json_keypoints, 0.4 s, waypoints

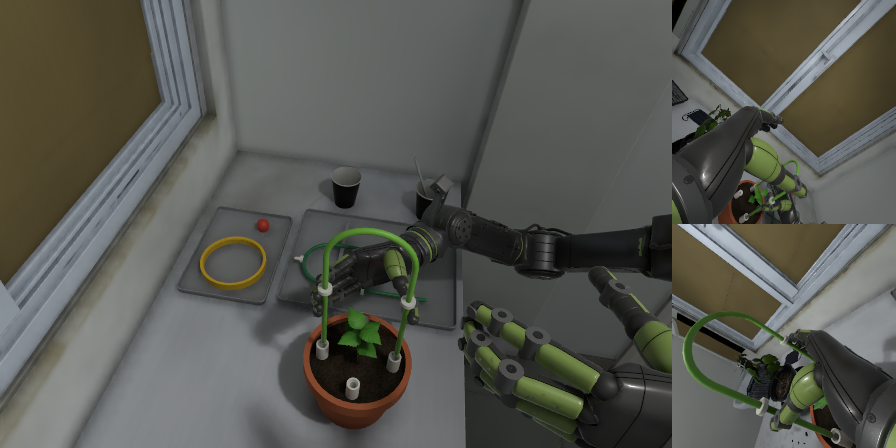R 550 -222 255, 33 94 1, 94 -33 -6, 96, tips 1 -17 118, 24 112 120, 3 110 121, -15 112 116, -28 116 94. L 471 -39 497, 25 -96 -10, -97 -25 -5, 96, tips 15 12 123, 21 -106 124, 4 -106 125, -13 -107 122, -28 -104 102. Base. Camera 671 154 781, -14 -71 -69, -99 15 4
{"right": {"points": [511.2, -335.0, 253.4, 495.8, -202.8, 258.6, 605.2, -240.6, 251.6], "thumb": [0.9, -16.9, 118.3], "index": [24.0, 111.7, 119.5], "middle": [2.8, 109.7, 120.8], "ring": [-15.3, 112.4, 116.4], "little": [-28.3, 115.8, 93.6]}, "left": {"points": [440.8, 76.1, 509.5, 415.3, -53.7, 494.0, 527.4, -24.8, 500.1], "thumb": [15.0, 12.0, 123.1], "index": [21.1, -105.6, 124.2], "middle": [4.0, -106.2, 125.3], "ring": [-12.6, -106.9, 121.5], "little": [-28.1, -104.4, 102.2]}, "base": [0.0, 0.0, 0.000]}

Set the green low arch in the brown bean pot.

{"right": {"points": [510.4, -334.6, 248.1, 494.8, -202.3, 253.5, 604.4, -240.0, 247.6], "thumb": [0.3, 3.3, 123.4], "index": [25.0, 107.7, 120.5], "middle": [2.8, 105.7, 121.8], "ring": [-16.3, 107.4, 117.4], "little": [-27.8, 117.3, 92.7]}, "left": {"points": [440.9, 76.0, 509.4, 415.4, -53.9, 493.8, 527.5, -24.9, 500.1]}}
